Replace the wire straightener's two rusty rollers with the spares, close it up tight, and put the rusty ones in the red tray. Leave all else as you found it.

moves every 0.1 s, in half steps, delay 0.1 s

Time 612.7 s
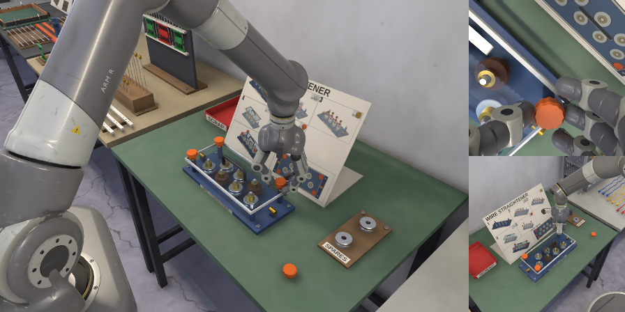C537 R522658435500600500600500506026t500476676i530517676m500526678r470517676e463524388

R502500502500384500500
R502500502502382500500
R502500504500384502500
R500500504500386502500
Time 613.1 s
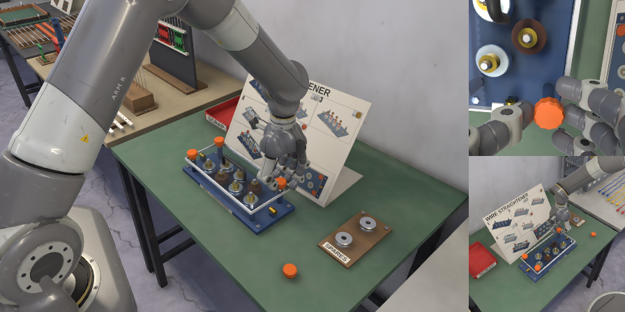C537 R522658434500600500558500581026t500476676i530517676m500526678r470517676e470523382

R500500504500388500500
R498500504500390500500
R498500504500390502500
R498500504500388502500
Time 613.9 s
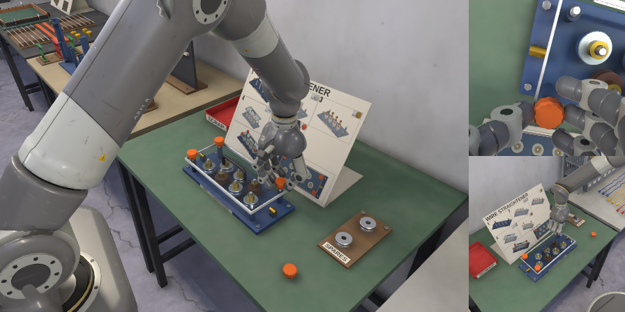C537 R523657435500600500411500546026t500476676i530517676m500526678r470517676e482525370

R494500503500394500500
R494500501500394500500
R494500501500394500500
R494500501500422500500
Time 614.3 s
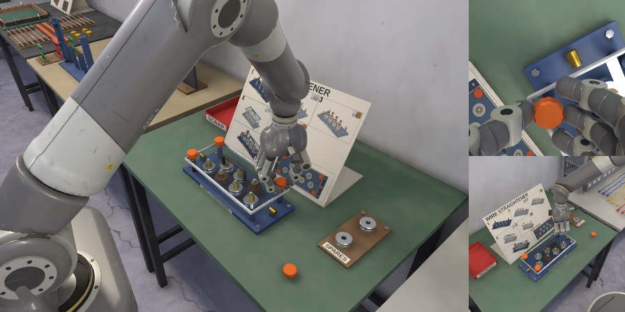C537 R523657435500600501406500467026t500476676i530517676m500526678r470517676e487527366

R494500499500466500500
hold
hold
R500500500500500500500
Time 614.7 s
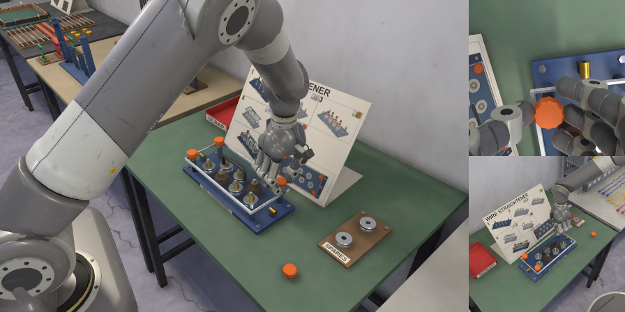C537 R522657435500600501412501452026t500476676i530517676m500526678r470517676e488527365

hold
hold
hold
R496500498500508500500t500508497m500491497
R494500499500518500500t500503499m500496499
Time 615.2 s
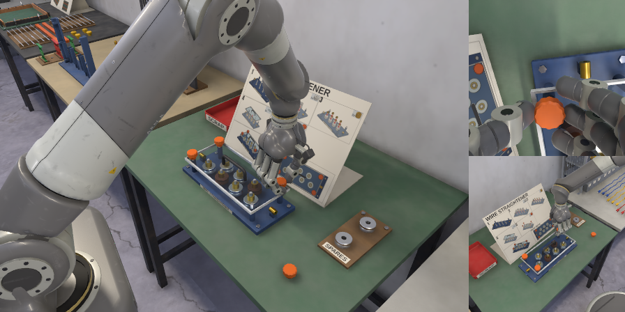C537 R523657435500600501412501453026t500476676i530517676m500526678r470517676e488527365

R494500499498542500500t500499500i500501500m500501500r500501500
R496500498498568502500t500499500i500502500m500503500r500502500
R496500500500588500500t500498500i500504500m500504500r500504500
R498500498500602500500t500497499i500505500m500505500r500505500
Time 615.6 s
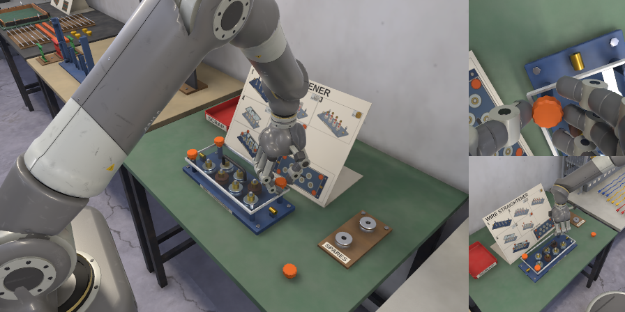C537 R522657435500600500401500489031t500473676i530518676m500527678r470518676e485526368

R498500498500610500500t500494499i500509501m500505500r500509501
R500500498500612500500t500494500i500509502m500501500r500509502
R500500500500612500500t500496500r500507502
R500500500500612500500i500504501r500505501
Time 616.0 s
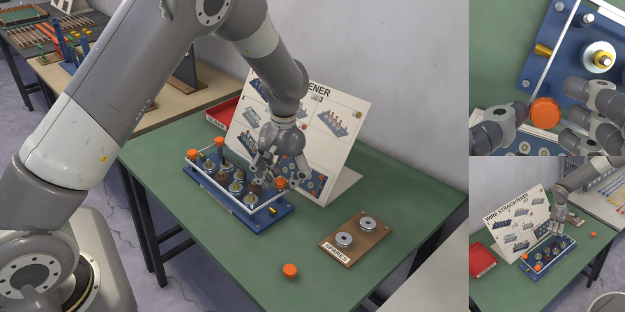C537 R522657435500600500425500567040t500468676i530527677m500532678r470527677e480524373

R500498500500612500500i500502500
R500498500500610500500t500501500
R500500500500610500500t500501500i500501500
R500500500500610500500
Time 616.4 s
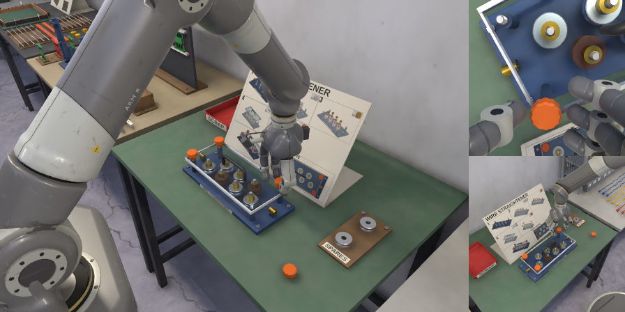C537 R522657435500600500502500600040t500467676i530530678m500531678r470530678e474523378

R500500500500612500500
R500500498500614500500
R500500498500616500500
R500500500500616500500e463504534
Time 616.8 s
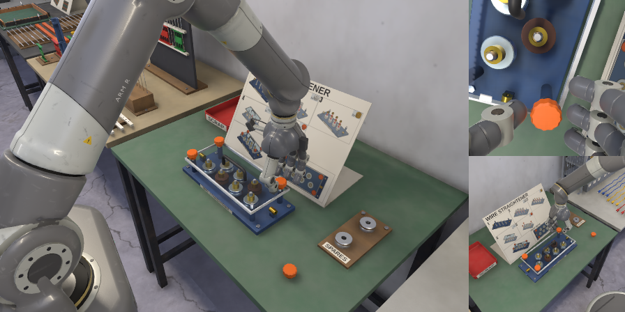C537 R522657435500600500578500563040t500467676i530530678m500531678r470531678e468523384

R498500500500616500500
R498500500500616500500
R500500500500616500500
R502500500500616500500
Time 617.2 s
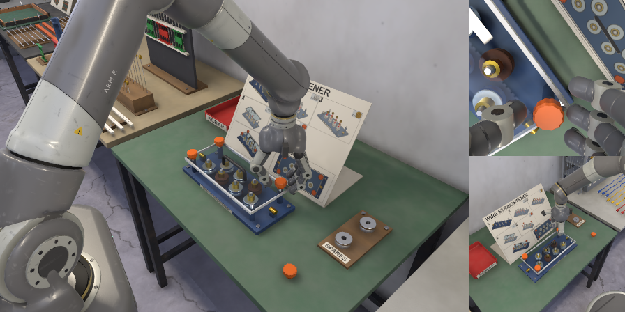C537 R522657435500600500598500479040t500467676i530530678m500531678r470531678e460525391

R500500500500618500500
R500500500500618500500
R500500500498616500500
R500500500498616500500
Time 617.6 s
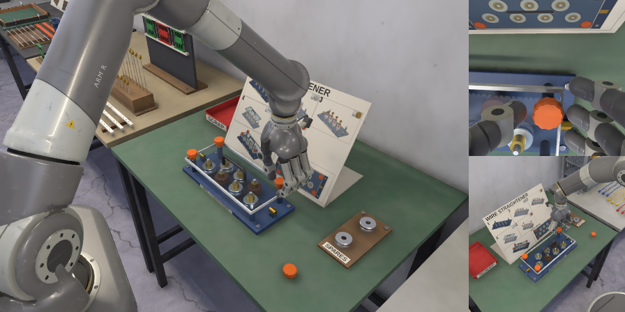C537 R522657435499600501544501410040t500467676i530530678m500531678r470531678e453528398

R500500500500616498500
R500500498500616498500
R500500500500616500500
R500500500500616500500
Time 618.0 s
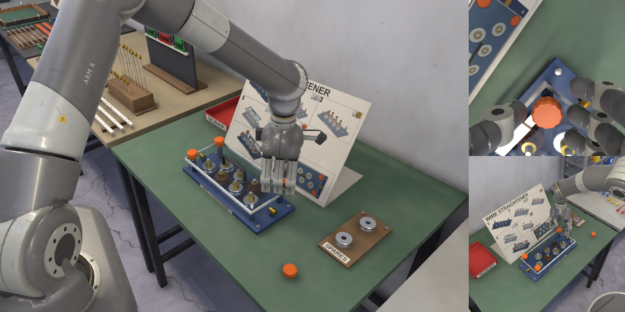C537 R522657435500600500457500410040t500467676i530530678m500531678r470531678e444534406

R500500500500616500500
R500500500500616500500
R500502500500594500500
R500502500500546500500
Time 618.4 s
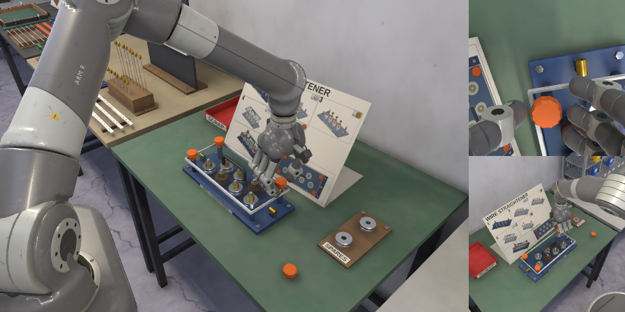C537 R522657435500600500403500475040t500467676i530530678m500531678r470531678e437542413

hold
hold
hold
Rt500507500i500493500m500492500r500493500
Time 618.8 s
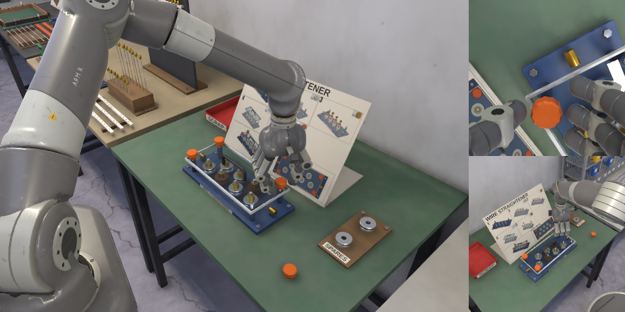C537 R522657435500600500401500487040t500467676i530530678m500531678r470531678e437543413

Rt500503500i500500501m500499500r500499500
Rt500504499i500498500m500497499r500498500
Rt500505500i500495500m500494500r500495500
Rm500495500r500495500
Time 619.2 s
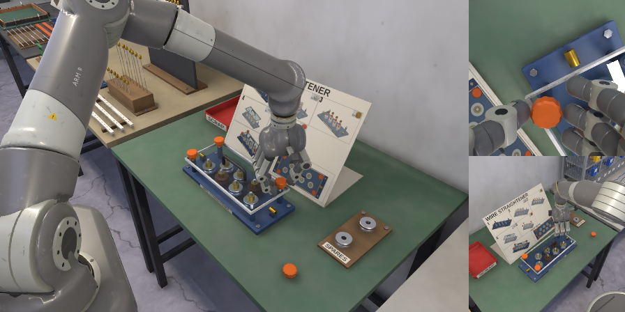C537 R522657435500600500401500486032t500471676i530528678m500527678r470528678e437543413

Rt500499500m500496500r500495500
Ri500495500m500501500r500495500
Rt500503499i500499500m500498499r500499500
Rt500508498i500498499m500496499r500498499
Rt500512497i500497498m500493498r500497498
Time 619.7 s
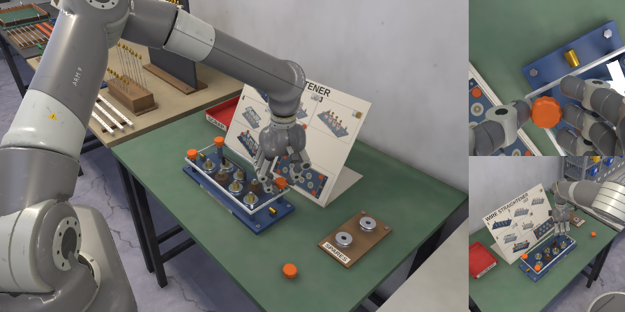C537 R522657435500600500401500486029t500473676i530521678m500525678r470521678e437543413

R500500500500484500500t500513496i500496498m500492498r500496498
R500500498500448500500
R498498498500414500500
R498500498500392500500t500510497m500491498
